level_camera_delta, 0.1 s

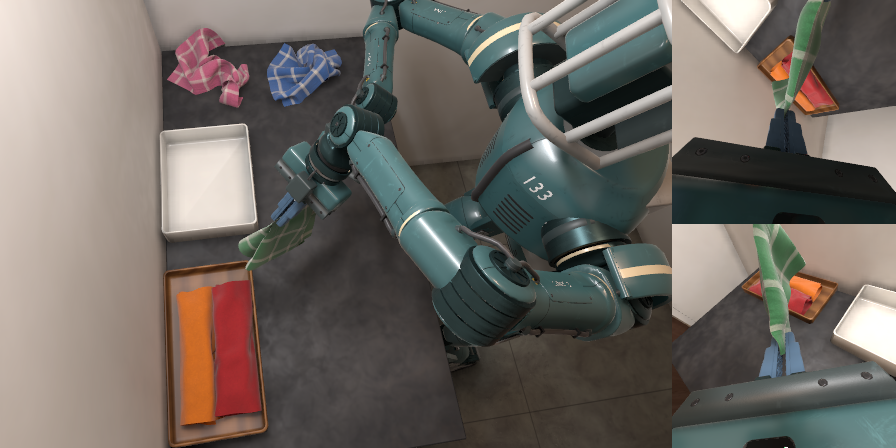R 17 879 450, -49 56 -67, -81 -1 58, 7. L -43 775 367, -52 81 -27, 68 20 -70, 3. Camera 1063, 5 91 42, 100 -6 0

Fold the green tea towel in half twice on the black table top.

R508499507508497493497 L505509499508494489497
